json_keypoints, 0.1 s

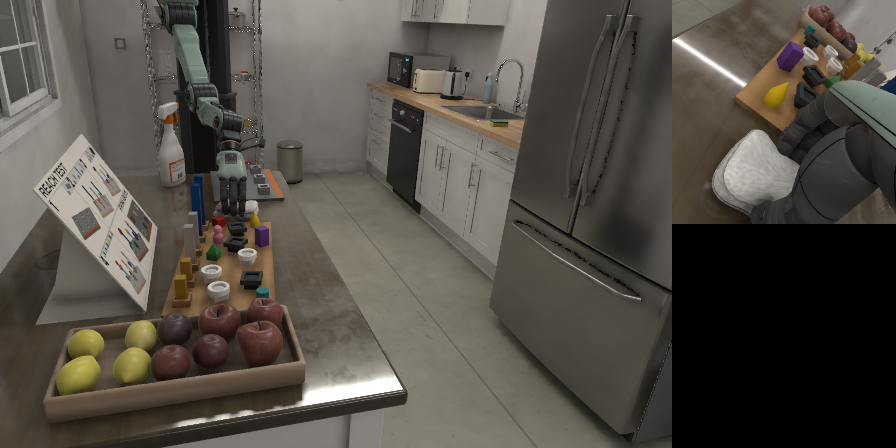R 735 465 941, 9 4 -100, 93 35 10, 52, tips 22 14 149, 27 85 151, 5 84 151, -16 83 146. Base. Camera 2007 953 1462, -91 -14 -39, -17 98 4
{"arm": {"points": [724.3, 461.0, 1060.4, 702.0, 452.8, 937.4, 768.8, 477.9, 944.6], "thumb": [22.3, 13.8, 149.3], "index": [27.3, 85.4, 150.6], "middle": [5.5, 84.1, 150.5], "ring": [-16.3, 83.4, 145.8]}, "base": [0.0, 0.0, 0.000]}

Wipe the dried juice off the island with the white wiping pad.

{"arm": {"points": [699.3, 441.4, 1051.2, 685.6, 436.1, 929.0, 736.5, 455.1, 934.6], "thumb": [19.2, 25.7, 148.8], "index": [27.2, 82.1, 150.1], "middle": [5.5, 82.0, 150.2], "ring": [-16.2, 82.3, 145.6]}}
